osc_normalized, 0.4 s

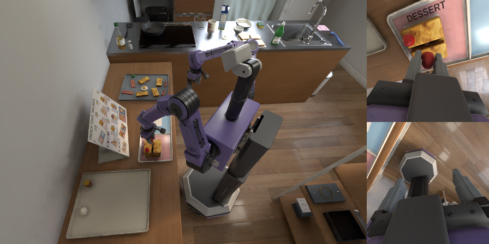R 379 -191 278, 0 0 -100, 0 -100 0, 94. L 411 222 133, 0 1 -100, 16 -99 -1, 26. Base. Camera -46 565 1044, 33 -50 -80, -82 -57 2

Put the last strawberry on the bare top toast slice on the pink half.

[0.000, 0.000, 0.000, 0.000, 0.000, 0.000, -1.00, -0.028, -0.123, -0.076, 0.001, -0.005, -0.012, 0.49, 0.000, 0.000, 0.000]
